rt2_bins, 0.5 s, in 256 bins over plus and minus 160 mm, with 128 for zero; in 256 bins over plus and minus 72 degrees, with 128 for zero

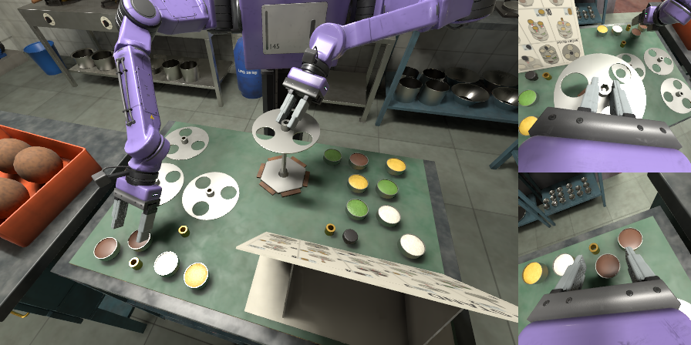R 725 -423 90, 64 -31 -71, -43 -90 0, 72. L 503 -40 223, 60 -49 -63, -63 -77 0, 24. Camera 979 -84 613, -63 -4 -78, -1 100 -5

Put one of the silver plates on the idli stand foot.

0 128 128 128 128 128 128 60 128 128 77 128 128 128 255
